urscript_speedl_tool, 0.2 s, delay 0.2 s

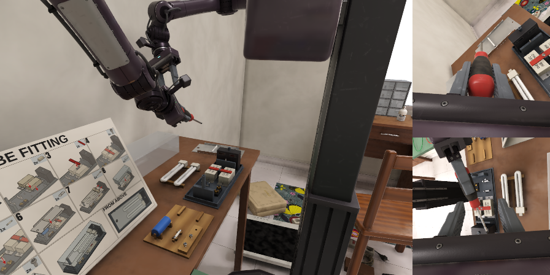R -124 119 814, 25 81 -53, -78 49 38, 49. L -70 196 741, 35 45 82, 47 67 -57, 29. Base. Camera 454, 1 35 94, 100 -2 0

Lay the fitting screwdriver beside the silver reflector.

speedl(in_tool([0.001, -0.002, -0.001, 0.00, 0.00, 0.00]), a=5) # right
rq_move(142) # right
speedl(in_tool([-0.046, -0.040, -0.058, 0.52, 0.46, 0.00]), a=5) # left
rq_move(209) # left
set_base([0.000, 0.000, 0.00])
